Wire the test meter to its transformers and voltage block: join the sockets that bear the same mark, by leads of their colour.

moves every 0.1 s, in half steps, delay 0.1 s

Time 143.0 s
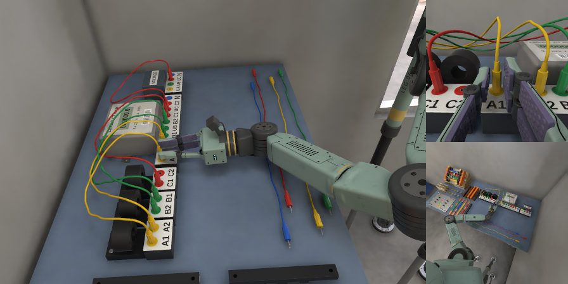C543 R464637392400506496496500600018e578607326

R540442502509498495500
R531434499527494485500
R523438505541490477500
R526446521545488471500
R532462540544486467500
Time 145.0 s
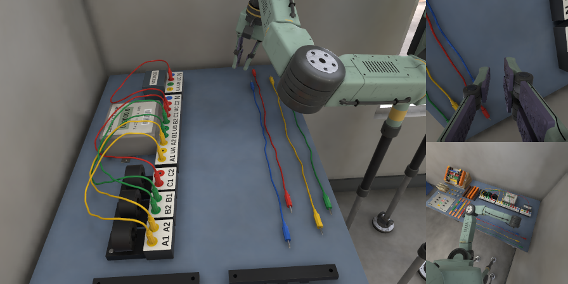C543 R517620468476597505408476530018e538580377

R536566556506468473500e481544546
R522576529504470478500e486548523
R506570506502476485500e493542504
R502556499501486489500e497532497
R500542500500492494500
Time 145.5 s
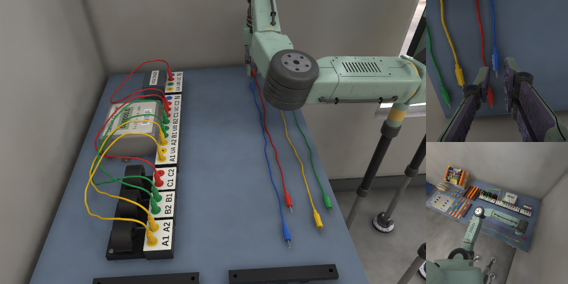C543 R525636482497600506400497500018e534590389

hold
R500504500
hold
hold
R499520498502500499500
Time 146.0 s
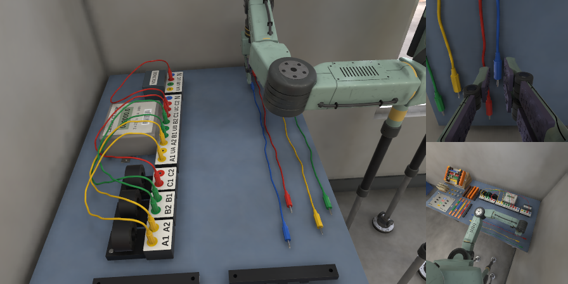C543 R526641482499600506400500497018e534593388

R499540498
R497542499
R500528500
R500516500
R500508500500498500482
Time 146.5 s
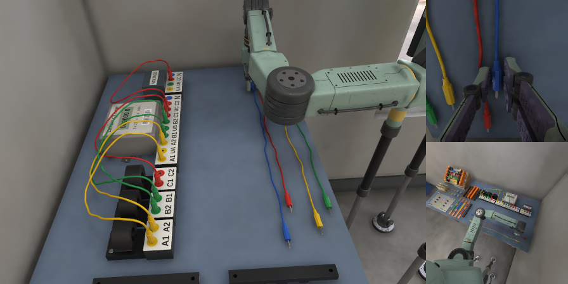C543 R525649481500600507400500497018e533597387

hold
hold
hold
hold
hold
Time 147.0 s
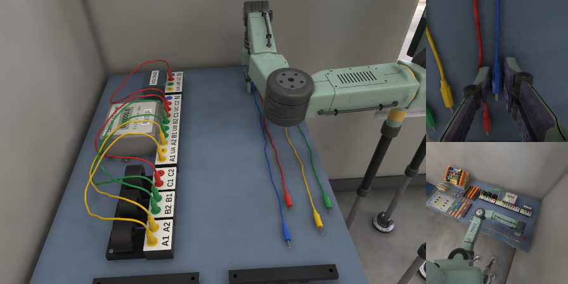C543 R525650481500600507400500496014e533598387

hold
hold
hold
hold
hold
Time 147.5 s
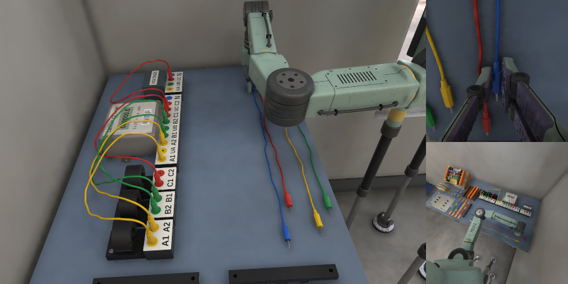C543 R525650481500600507400500496012e533598387

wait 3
R500498500
R500480500
R500458500499504503500e499470504
R498438501490516514500e500444519
R497426503481528527500e501426537
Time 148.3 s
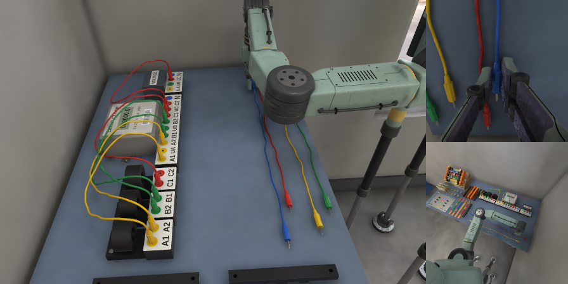C543 R525646481499600507400499497012e534595388

R494422506477532532500e506422544
R483422505475534533500e511420547
R464436507473534534500
R447454512473534534500
R435474514473534534500
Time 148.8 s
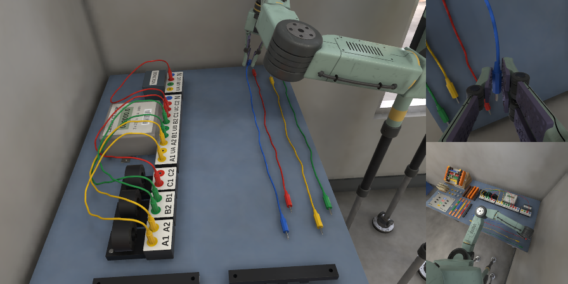C543 R521626483471595490408475529012e535575398

R431486515473536534500
R431492515473536534500
R431494515473534534500e509476522
R429496516473536536500e509478516
R431496513475534535500
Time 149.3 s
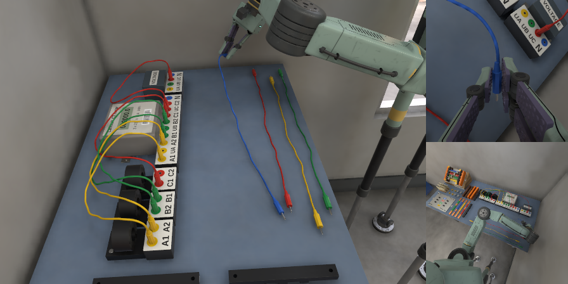C543 R503621487439578482433462563012e538568407

R431496513475534535500e495510504
R429498516473534536500e490522503
R429500516473530536500e489530504
R428500516470528539500e492526507
R428502516468524539500
